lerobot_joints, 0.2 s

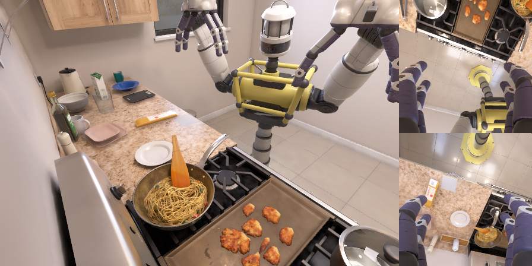R joints 161 17 -124 63 -29 115 130, 548 -221 443, 0 0 -100, 0 100 0, 202, tips 29 -117 235, 29 116 235, -29 116 235, -29 -116 235. L joints 154 13 -147 43 -28 115 -77, 697 373 414, 0 0 -100, 0 -100 0, 202, tips 29 117 235, 29 -117 235, -29 -117 234, -29 117 235. Torso joints 390. Camera 1394 352 627, -68 -49 -55, -56 83 -4
{"right_j1.pos": 161.4, "right_j2.pos": 16.7, "right_j3.pos": -124.0, "right_j4.pos": 63.5, "right_j5.pos": -29.1, "right_j6.pos": 115.2, "right_j7.pos": 130.2, "right_grip.pos": 100, "right_thumb_x.pos": 29.5, "right_thumb_y.pos": -116.6, "right_thumb_z.pos": 234.7, "right_index_x.pos": 29.5, "right_index_y.pos": 116.3, "right_index_z.pos": 234.7, "right_middle_x.pos": -29.5, "right_middle_y.pos": 116.3, "right_middle_z.pos": 234.7, "right_ring_x.pos": -29.5, "right_ring_y.pos": -116.3, "right_ring_z.pos": 234.7, "left_j1.pos": 153.7, "left_j2.pos": 12.9, "left_j3.pos": -146.7, "left_j4.pos": 43.4, "left_j5.pos": -28.0, "left_j6.pos": 115.2, "left_j7.pos": -76.9, "left_grip.pos": 100, "left_thumb_x.pos": 29.5, "left_thumb_y.pos": 116.8, "left_thumb_z.pos": 234.5, "left_index_x.pos": 29.5, "left_index_y.pos": -116.9, "left_index_z.pos": 234.5, "left_middle_x.pos": -29.5, "left_middle_y.pos": -116.9, "left_middle_z.pos": 234.5, "left_ring_x.pos": -29.5, "left_ring_y.pos": 116.9, "left_ring_z.pos": 234.5, "t1.pos": 390.1}

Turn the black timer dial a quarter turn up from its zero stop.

{"right_j1.pos": 161.4, "right_j2.pos": 16.7, "right_j3.pos": -124.0, "right_j4.pos": 63.5, "right_j5.pos": -29.1, "right_j6.pos": 115.2, "right_j7.pos": 130.2, "right_grip.pos": 100, "right_thumb_x.pos": 29.5, "right_thumb_y.pos": -116.6, "right_thumb_z.pos": 234.7, "right_index_x.pos": 29.5, "right_index_y.pos": 116.3, "right_index_z.pos": 234.7, "right_middle_x.pos": -29.5, "right_middle_y.pos": 116.3, "right_middle_z.pos": 234.7, "right_ring_x.pos": -29.5, "right_ring_y.pos": -116.3, "right_ring_z.pos": 234.7, "left_j1.pos": 153.7, "left_j2.pos": 12.9, "left_j3.pos": -146.7, "left_j4.pos": 43.4, "left_j5.pos": -28.0, "left_j6.pos": 115.2, "left_j7.pos": -76.9, "left_grip.pos": 100, "left_thumb_x.pos": 29.5, "left_thumb_y.pos": 115.8, "left_thumb_z.pos": 234.5, "left_index_x.pos": 29.5, "left_index_y.pos": -115.9, "left_index_z.pos": 234.5, "left_middle_x.pos": -29.5, "left_middle_y.pos": -115.9, "left_middle_z.pos": 234.5, "left_ring_x.pos": -29.5, "left_ring_y.pos": 115.9, "left_ring_z.pos": 234.5, "t1.pos": 390.1}
